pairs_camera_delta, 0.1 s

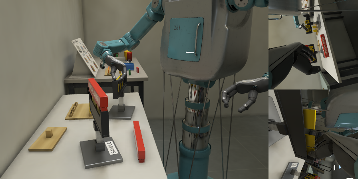R -83 -42 1152, -5 83 -56, 99 0 -10, 1, tips 14 40 124, 21 56 125, 4 56 126. L 341 57 818, -63 70 -35, 71 33 -61, 33, tips 15 -23 124, 21 -71 125, 4 -71 125. Base. Camera 1216, -1 -97 -26

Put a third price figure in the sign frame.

R: grip=+1 thumb thumb_x=+0 thumb_y=-1 thumb_z=+0 index index_x=+0 index_y=+1 index_z=+0 middle middle_x=+0 middle_y=+1 middle_z=+0 | L: grip=+1 thumb thumb_x=+0 thumb_y=+0 thumb_z=+0 index index_x=+0 index_y=+0 index_z=+0 middle middle_x=+0 middle_y=+0 middle_z=+0 | base forward=+0 left=+0 turn_left=+0.0
